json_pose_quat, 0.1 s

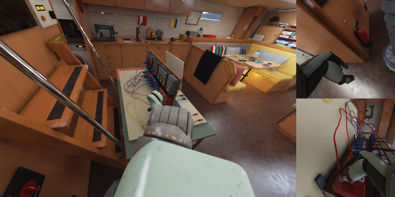R 90 -636 909, -53 -38 -76, 58 -82 0, 3, tips 6 25 105, 14 43 105, 6 38 53. L 130 338 538, 0 0 -100, -99 17 0, 13, tips 13 -21 105, 13 -57 105, 5 -37 62. Base. Head -72 40. Camera 60 -81 1416, 17 -73 -66, -95 -30 8
{"right": {"position": [0.090, -0.636, 0.909], "rotation": [0.106, 0.893, 0.284, -0.331], "gripper": 0.003, "thumb": [0.006, 0.025, 0.105], "index": [0.014, 0.043, 0.105], "middle": [0.006, 0.038, 0.053]}, "left": {"position": [0.130, 0.338, 0.538], "rotation": [0.000, 0.643, -0.766, 0.002], "gripper": 0.013, "thumb": [0.013, -0.021, 0.105], "index": [0.013, -0.057, 0.105], "middle": [0.005, -0.037, 0.062]}, "base": [0.000, 0.000, 0.000], "head": [-1.264, 0.703]}

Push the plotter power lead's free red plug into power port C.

{"right": {"position": [0.094, -0.633, 0.909], "gripper": 0.000, "thumb": [0.016, 0.039, 0.101], "index": [0.015, 0.035, 0.102]}, "left": {"middle": [0.005, -0.037, 0.063]}}
